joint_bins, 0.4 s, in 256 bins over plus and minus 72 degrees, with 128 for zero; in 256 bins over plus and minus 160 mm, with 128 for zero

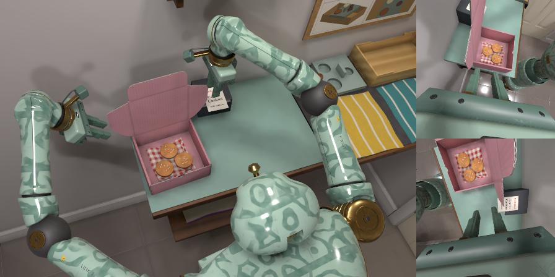R joints 120 17 -76 62 153 -141 18, 600 -107 265, 1 9 -100, 100 -6 0, 26. L joints 102 38 -58 63 154 -124 -18, 619 217 225, -4 -63 -77, -100 6 0, 27. Torso joints 208. Base. Camera 2 253 1145, 44 -27 -86, -44 -90 5

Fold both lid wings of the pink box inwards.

125 114 133 98 114 127 110 61 135 110 127 91 123 120 115 62 128 128 128 128
